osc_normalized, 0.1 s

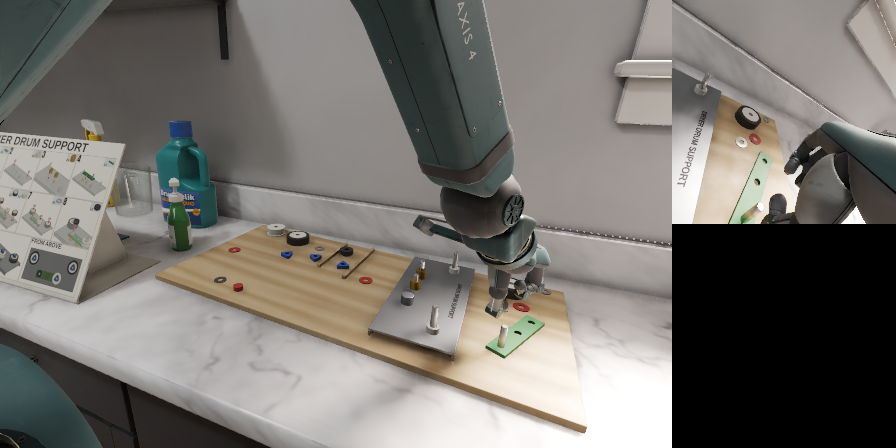R 617 -177 85, 18 -3 -98, 91 -36 18, 15, tips 17 26 105, 17 68 107, 6 43 74. Base. Camera 103 -232 362, 76 55 -34, 60 -80 3

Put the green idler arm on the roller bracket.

[-0.005, -0.001, -0.042, -0.002, -0.012, 0.001, 0.62, 0.000, 0.000, 0.000, 0.000, 0.000, 0.000, 0.000, 0.000, 0.000, 0.000, 0.000, 0.000]
